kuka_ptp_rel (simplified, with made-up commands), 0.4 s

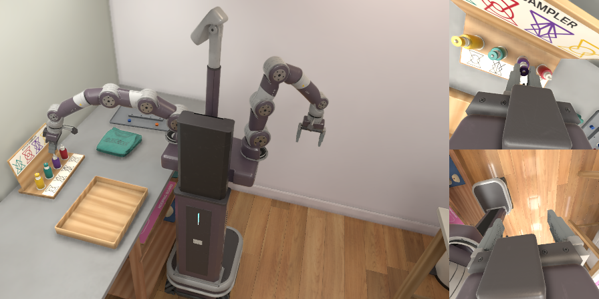R joints 65 0 1 131 0 48 -65, 168 -426 280, 0 0 -100, 0 -100 0, 94. L joints 107 58 12 49 0 45 0, -116 775 136, -8 27 -96, 96 29 0, 19. Torso joints 697. Base. Camera -1285 -294 1316, 76 14 -63, 24 -97 7

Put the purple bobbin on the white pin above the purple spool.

L: PTP_REL {A1 -0.03, A2 0.12, A3 0.61, A4 0.42, A5 -0.01, A6 -1.15, A7 0.03}
L: GRIP(13.3)
